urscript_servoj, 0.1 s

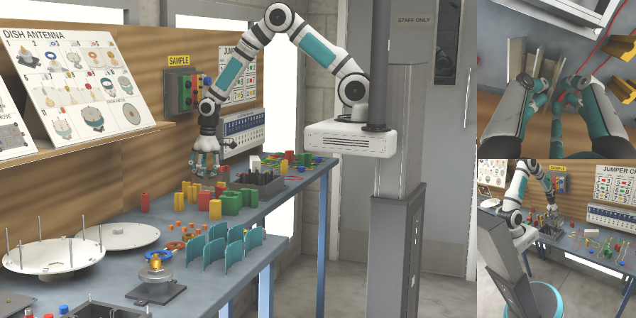R joints -11 42 104 -1 30 -46, 595 105 68, 7 1 -100, 52 85 4, 34, tips 0 -26 146, 24 -8 147, 15 20 146, -15 20 146, -24 -8 147. Torso joints 778. Base. Camera -515 1938 540, 46 -87 -19, -88 -47 0
servoj([-0.1967, 0.7308, 1.8104, -0.0159, 0.5266, -0.8085])
rq_move(200)
set_thumb([0.000, -0.026, 0.146])
set_index([0.024, -0.008, 0.147])
set_middle([0.015, 0.020, 0.146])
set_ring([-0.015, 0.020, 0.146])
set_little([-0.024, -0.008, 0.147])
set_torso([0.778])
set_base([0.000, 0.000, 0.0000])

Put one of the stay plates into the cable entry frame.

servoj([-0.1942, 0.7435, 1.8096, -0.0156, 0.5136, -0.8109])
set_index([0.025, -0.007, 0.146])
set_middle([0.015, 0.020, 0.147])
set_ring([-0.015, 0.020, 0.147])
set_little([-0.025, -0.007, 0.146])
